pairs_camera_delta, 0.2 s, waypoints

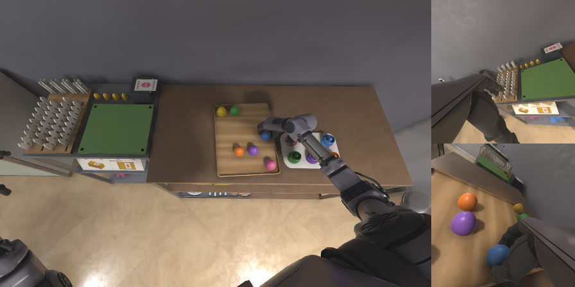R 256 -44 909, 0 38 92, -86 -48 20, 41, tips 15 17 125, 23 73 126, 5 74 126, -11 40 66, -27 38 59. L -583 80 492, 0 38 92, 49 81 -33, 96, tips 15 12 123, 26 -105 124, 5 -106 125, -16 -106 122, -40 -102 103. Camera 851, 0 -38 -92

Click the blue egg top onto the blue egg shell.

R: position x=+0 y=+0 z=+0 grip=-13 thumb thumb_x=+1 thumb_y=+7 thumb_z=-2 index index_x=+0 index_y=+0 index_z=-1 middle middle_x=+0 middle_y=+0 middle_z=-1 ring ring_x=+0 ring_y=+0 ring_z=-2 little little_x=+0 little_y=+0 little_z=-1 | L: position x=+0 y=+0 z=+0
